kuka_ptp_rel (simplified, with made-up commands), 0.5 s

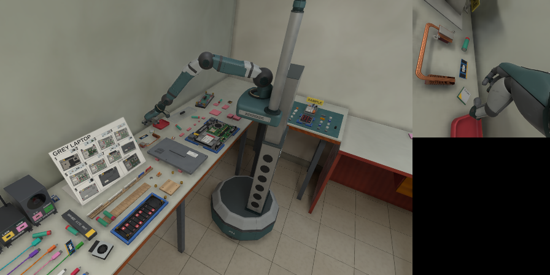R joints -22 71 73 -4 -25, 700 262 857, 18 -20 -96, 74 67 0, 23, tips 16 21 107, 16 74 109, 6 44 71. Torso joints 771. Base. Camera -194 1321 1737, 33 -74 -58, -90 -44 5

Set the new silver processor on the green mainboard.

PTP_REL {A1 0.08, A2 6.10, A3 -4.57, A4 -1.54, A5 -0.06}
GRIP(28.3)
SET_thumb({thumb_x -0.4, thumb_y -5.3, thumb_z 0.3})
SET_index({index_x -0.3, index_y 3.8, index_z -0.8})
SET_middle({middle_x 0.0, middle_y 0.2, middle_z 3.9})
